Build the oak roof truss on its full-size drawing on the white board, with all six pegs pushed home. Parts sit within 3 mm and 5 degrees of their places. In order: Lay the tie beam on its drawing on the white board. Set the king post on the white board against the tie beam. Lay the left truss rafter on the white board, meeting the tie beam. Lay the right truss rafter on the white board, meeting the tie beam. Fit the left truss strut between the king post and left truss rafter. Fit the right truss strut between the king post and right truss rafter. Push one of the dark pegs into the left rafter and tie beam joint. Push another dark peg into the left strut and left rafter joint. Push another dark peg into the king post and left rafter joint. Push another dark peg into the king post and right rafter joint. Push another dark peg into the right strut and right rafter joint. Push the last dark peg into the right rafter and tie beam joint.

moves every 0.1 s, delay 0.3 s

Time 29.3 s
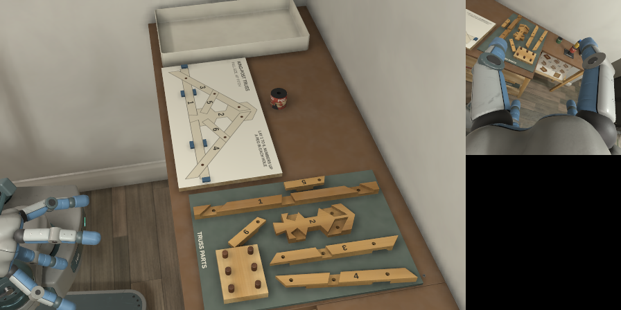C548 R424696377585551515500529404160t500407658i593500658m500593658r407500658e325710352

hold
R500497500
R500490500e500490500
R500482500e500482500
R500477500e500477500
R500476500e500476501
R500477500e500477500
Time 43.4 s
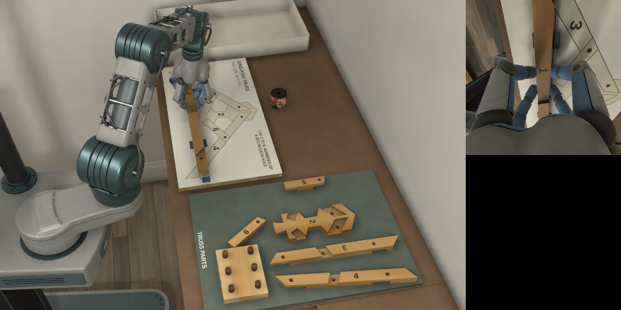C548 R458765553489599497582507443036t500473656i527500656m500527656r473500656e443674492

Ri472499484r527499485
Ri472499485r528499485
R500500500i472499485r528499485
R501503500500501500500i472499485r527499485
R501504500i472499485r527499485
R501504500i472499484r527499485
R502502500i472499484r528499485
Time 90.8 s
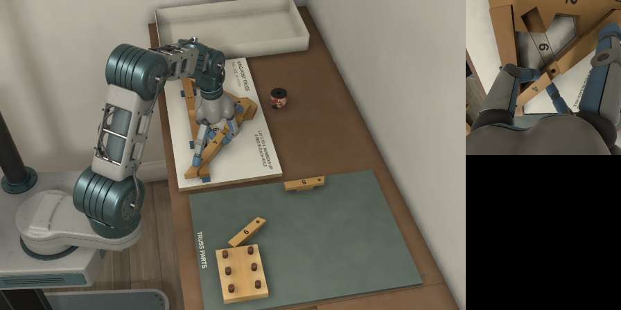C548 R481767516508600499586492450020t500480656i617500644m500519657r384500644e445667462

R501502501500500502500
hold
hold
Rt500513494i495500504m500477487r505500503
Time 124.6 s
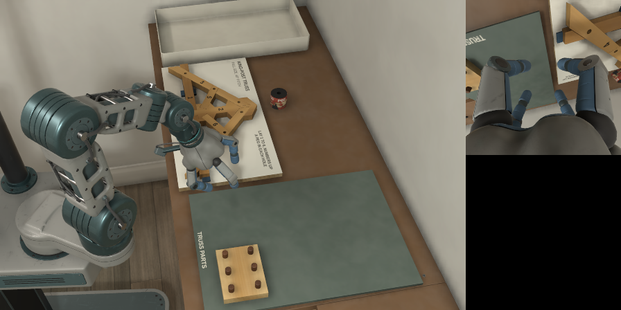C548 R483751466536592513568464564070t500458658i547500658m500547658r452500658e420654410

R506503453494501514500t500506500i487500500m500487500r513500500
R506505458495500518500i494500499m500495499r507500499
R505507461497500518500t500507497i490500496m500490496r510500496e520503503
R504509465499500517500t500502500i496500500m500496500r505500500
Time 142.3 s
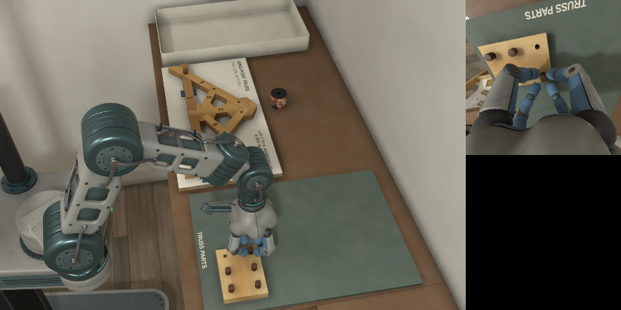C548 R501763424499600500572500570024t500478658i521500657m500521657r479500657e442660409

Rt500503499i495500498m500495498r505500498
Rt500505498i492500497m500493497r508500497
Rt500501499i498500499m500498499r503500499
Rt500506497i490500495m500490495r510500495
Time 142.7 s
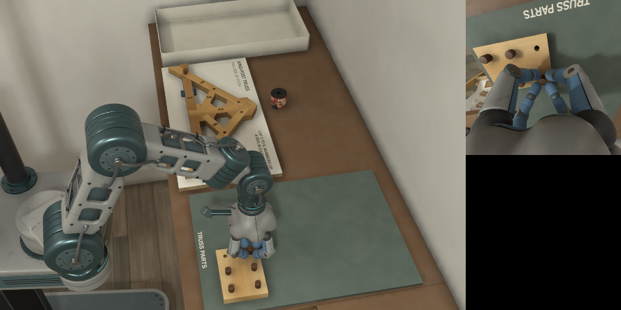C548 R501766424499600500572500570019t500480657i519500657m500518657r481500657e443661409

Rt500512494i481500489m500481489r520500489
Rt500518490i473500482m500473482r527500482
Rt500516491i475500483m500475484
R500498500m500476484r525500483
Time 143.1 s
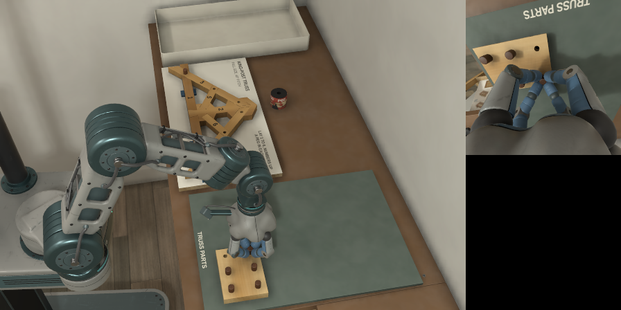C548 R501766424499600500572500570011t500484655i514500655m500514655r485500655e443661409

R500496500
R500493500i476500484
R500490500
R500487500
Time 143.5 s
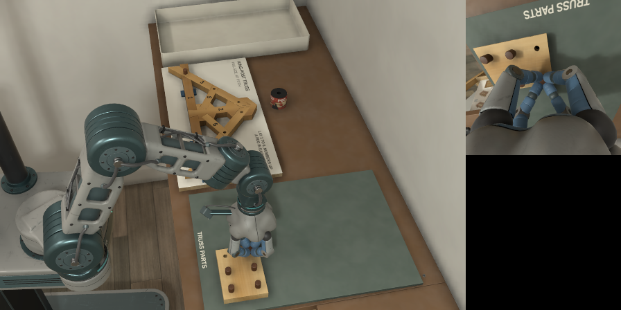C548 R501766424499600500572500570008t500485655i513500654m500512654r487500655e443661409

R500487500
R500489500
R500491500
R500495500
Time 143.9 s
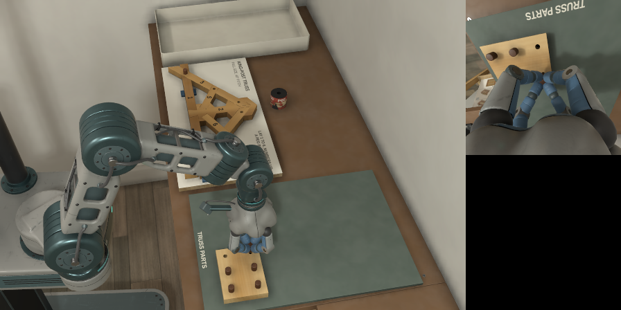C548 R501761424500600500572500570008t500485655i513500654m500512654r487500655e441660409

hold
hold
R500491504500500499500
R498482509500500496500
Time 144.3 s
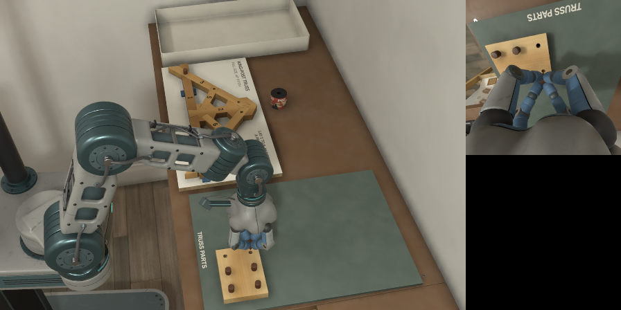C548 R501758424500600500572500570008t500485655i513500654m500512654r487500655e439659408

R495481519500500490500
R493485528500500485500
R492489535501499483500
R491492538502499482500
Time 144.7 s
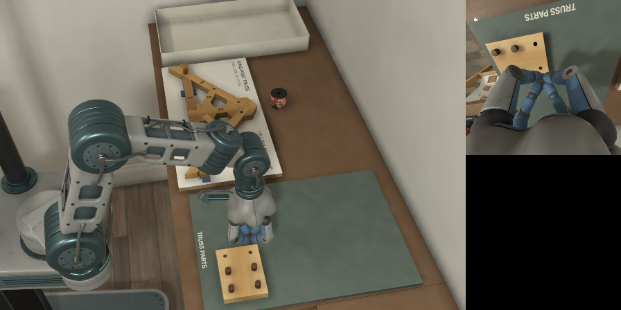C548 R500754427504600500572497570008t500485655i513500654m500512654r487500655e437658408

R491495538504499481500
R491496539506499481500
R491497541507499483500
R491498545508499486500
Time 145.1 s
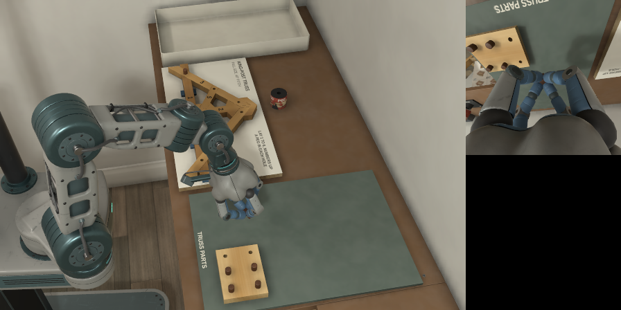C548 R498749442529596502568478570008t500485655i513500654m500512654r487500655e424654409

R491499550509498492500
R490499553508497498500
R490500554507497501500
R491500554507498502500
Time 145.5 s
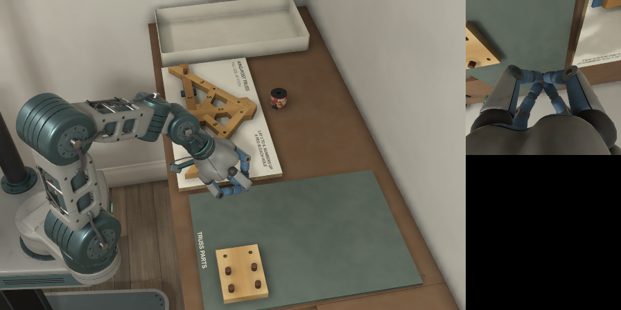C548 R495748457549587511560458568008t500485655i513500654m500512654r487500655e420654409

R491500554507498503500
R490500554507497503500
R490500554507497502500
R491500554506497502500e508507528
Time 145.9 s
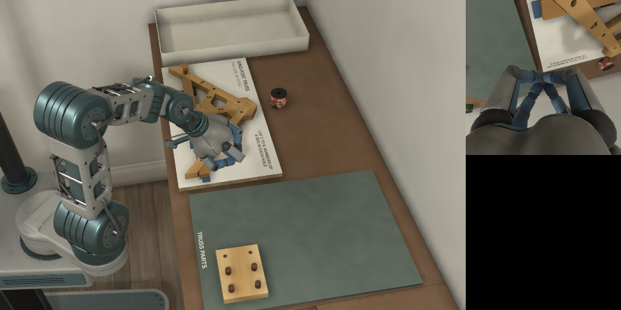C548 R491748483549584523558450564008t500485655i513500654m500512654r487500655e425654417

R491500554506498502500
R490500553506498502500
R491500554506497502500
R491501554505497503500
